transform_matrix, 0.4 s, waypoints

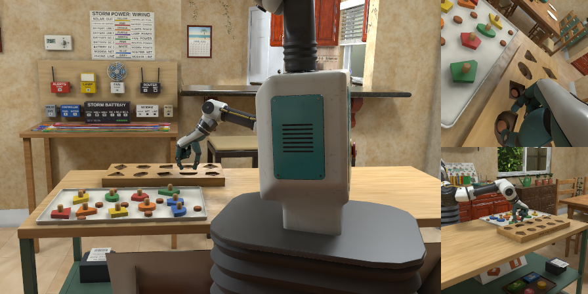R 482 -540 67, 0 0 -100, 92 38 0, 20, tips 16 21 124, 15 68 125, 7 44 65, -10 41 58, -21 40 53. Base. Camera -95 854 461, 30 -93 -21, -95 -31 2
matrix: -0.385 0.923 0.001 0.482 0.923 0.385 0.001 -0.540 0.001 0.001 -1.000 0.067; gripper: 0.020; thumb: 0.016 0.021 0.124; index: 0.015 0.068 0.125; middle: 0.007 0.044 0.065; ring: -0.010 0.041 0.058; little: -0.021 0.040 0.053
base: 0.000 0.000 0.000

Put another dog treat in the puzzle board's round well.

matrix: -0.333 0.943 0.000 0.581 0.943 0.333 0.006 -0.438 0.006 0.002 -1.000 0.088; gripper: 0.018; thumb: 0.015 0.024 0.124; index: 0.015 0.070 0.125; middle: 0.007 0.044 0.074; ring: -0.010 0.039 0.066; little: -0.022 0.040 0.058
